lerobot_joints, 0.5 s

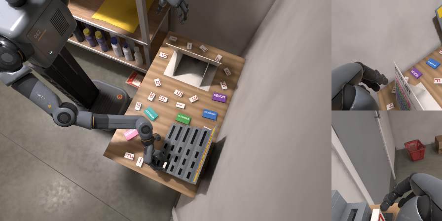R joints 44 26 -50 50 -2 -70 168, 762 -321 90, 75 -5 -66, -21 -97 -15, 17, tips 15 24 123, 26 70 125, 6 45 63, -14 43 56. L joints -20 140 28 116 105 -43 51, 572 259 430, 0 0 -100, -100 0 0, 96, tips 17 13 122, 29 -106 123, 6 -107 125, -18 -107 121. Torso joints 780. Base. Camera 802 -372 1145, -12 29 -95, 93 37 0
{"right_j1.pos": 44.2, "right_j2.pos": 25.5, "right_j3.pos": -50.4, "right_j4.pos": 49.6, "right_j5.pos": -1.7, "right_j6.pos": -69.6, "right_j7.pos": 168.0, "right_grip.pos": 18, "right_thumb_x.pos": 15.2, "right_thumb_y.pos": 23.6, "right_thumb_z.pos": 123.3, "right_index_x.pos": 25.6, "right_index_y.pos": 70.1, "right_index_z.pos": 124.7, "right_middle_x.pos": 5.6, "right_middle_y.pos": 44.8, "right_middle_z.pos": 63.3, "right_ring_x.pos": -13.6, "right_ring_y.pos": 43.3, "right_ring_z.pos": 56.1, "left_j1.pos": -19.5, "left_j2.pos": 140.0, "left_j3.pos": 28.3, "left_j4.pos": 116.3, "left_j5.pos": 104.6, "left_j6.pos": -43.0, "left_j7.pos": 51.1, "left_grip.pos": 100, "left_thumb_x.pos": 16.8, "left_thumb_y.pos": 12.6, "left_thumb_z.pos": 122.0, "left_index_x.pos": 29.1, "left_index_y.pos": -106.0, "left_index_z.pos": 123.5, "left_middle_x.pos": 5.6, "left_middle_y.pos": -106.9, "left_middle_z.pos": 124.6, "left_ring_x.pos": -18.0, "left_ring_y.pos": -107.0, "left_ring_z.pos": 121.0, "t1.pos": 780.3, "forward.pos": 0.0, "left.pos": 0.0, "turn_left.pos": 0.0}

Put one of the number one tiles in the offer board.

{"right_j1.pos": 38.2, "right_j2.pos": 35.0, "right_j3.pos": -49.9, "right_j4.pos": 68.5, "right_j5.pos": -3.3, "right_j6.pos": -74.8, "right_j7.pos": 146.4, "right_grip.pos": 26, "right_thumb_x.pos": 16.4, "right_thumb_y.pos": 17.5, "right_thumb_z.pos": 123.3, "right_index_x.pos": 25.8, "right_index_y.pos": 73.8, "right_index_z.pos": 124.7, "right_middle_x.pos": 5.6, "right_middle_y.pos": 44.2, "right_middle_z.pos": 72.0, "right_ring_x.pos": -13.5, "right_ring_y.pos": 41.3, "right_ring_z.pos": 63.7, "left_j1.pos": -19.4, "left_j2.pos": 140.0, "left_j3.pos": 28.2, "left_j4.pos": 116.4, "left_j5.pos": 104.6, "left_j6.pos": -43.1, "left_j7.pos": 51.1, "left_grip.pos": 100, "left_thumb_x.pos": 16.8, "left_thumb_y.pos": 12.6, "left_thumb_z.pos": 122.0, "left_index_x.pos": 29.1, "left_index_y.pos": -106.0, "left_index_z.pos": 123.5, "left_middle_x.pos": 5.6, "left_middle_y.pos": -106.9, "left_middle_z.pos": 124.6, "left_ring_x.pos": -18.0, "left_ring_y.pos": -107.0, "left_ring_z.pos": 121.0, "t1.pos": 780.2, "forward.pos": 0.0, "left.pos": 0.0, "turn_left.pos": 0.0}
